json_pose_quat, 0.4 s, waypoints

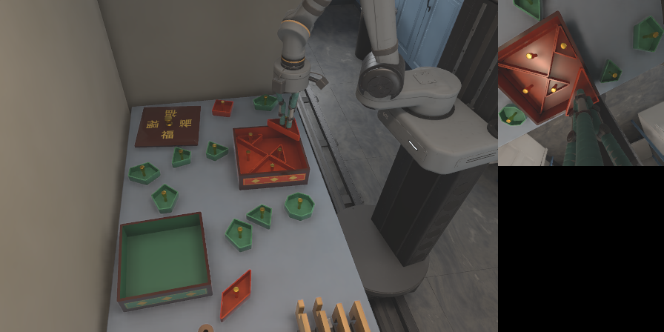R 402 -159 113, 0 0 -100, 6 -100 0, 12. Base. Camera 792 654 856, -22 -65 -73, -95 31 0
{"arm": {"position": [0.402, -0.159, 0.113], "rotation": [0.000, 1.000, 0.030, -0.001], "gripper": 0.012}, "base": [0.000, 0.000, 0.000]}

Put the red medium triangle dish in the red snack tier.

{"arm": {"position": [0.401, -0.158, 0.083], "rotation": [-0.002, 1.000, 0.029, -0.001], "gripper": 0.009}}
